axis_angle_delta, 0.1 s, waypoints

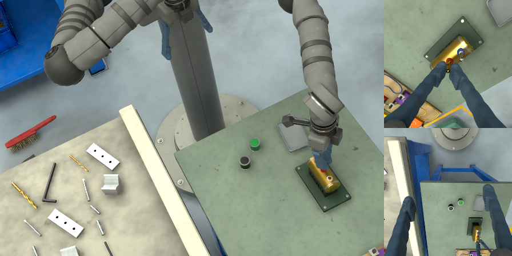R 327 -94 353, 0 0 -100, -12 99 0, 124. L 739 69 133, 10 -3 -99, -54 84 -8, 7. Camera 1352 -406 1575, -53 13 -84, 47 87 -16

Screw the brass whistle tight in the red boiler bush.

right position: 0.0 0.0 0.0
left position: 0.0 0.0 -0.1; rotation: 0.14 -0.01 -0.99 13.3; gripper: 1.2
